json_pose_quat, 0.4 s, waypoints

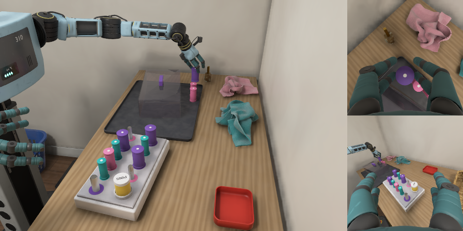R 426 -319 323, 60 76 -26, 74 -65 -17, 112, tips 19 -66 131, 19 66 131, -19 66 131, -19 -66 131. L 619 599 136, 35 38 -86, 74 -68 0, 31, tips 19 24 131, 19 -24 131, -19 -26 131, -19 26 131. Base. Camera 864 -713 682, -23 82 -53, 96 27 -1
{"right": {"position": [0.426, -0.319, 0.323], "rotation": [0.311, -0.741, -0.282, -0.524], "gripper": 0.112, "thumb": [0.019, -0.066, 0.131], "index": [0.019, 0.066, 0.131], "middle": [-0.019, 0.066, 0.131], "ring": [-0.019, -0.066, 0.131]}, "left": {"position": [0.619, 0.599, 0.136], "rotation": [0.107, -0.882, -0.388, -0.245], "gripper": 0.031, "thumb": [0.019, 0.024, 0.131], "index": [0.019, -0.024, 0.131], "middle": [-0.019, -0.026, 0.131], "ring": [-0.019, 0.026, 0.131]}, "base": [0.000, 0.000, 0.000]}

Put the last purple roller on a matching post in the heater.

{"left": {"position": [0.608, 0.519, 0.183], "rotation": [0.094, -0.901, -0.340, -0.251], "gripper": 0.032, "middle": [-0.019, -0.018, 0.129], "ring": [-0.019, 0.018, 0.129]}}
